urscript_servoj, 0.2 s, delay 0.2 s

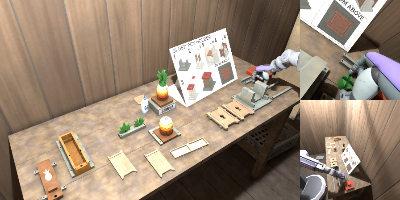R joints 12 72 65 23 -40 -39, 662 -72 27, 0 0 -100, 98 22 0, 24, tips 15 18 122, 15 77 123, 6 37 87, -9 32 78, -19 32 71. Torso joints 697. Base. Camera -199 818 756, 75 -23 -62, -29 -96 -1
servoj([0.2154, 1.2562, 0.065, 0.4028, -0.7015, -0.6738])
rq_move(190)
set_thumb([0.015, 0.018, 0.122])
set_index([0.015, 0.077, 0.123])
set_middle([0.006, 0.037, 0.087])
set_ring([-0.009, 0.032, 0.078])
set_little([-0.019, 0.032, 0.071])
set_torso([0.697])
set_base([0.000, 0.000, 0.0000])

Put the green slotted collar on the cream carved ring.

rq_move(215)
set_thumb([0.016, 0.027, 0.121])
set_index([0.015, 0.070, 0.123])
set_middle([0.006, 0.036, 0.086])
set_ring([-0.009, 0.031, 0.077])
set_little([-0.018, 0.032, 0.070])
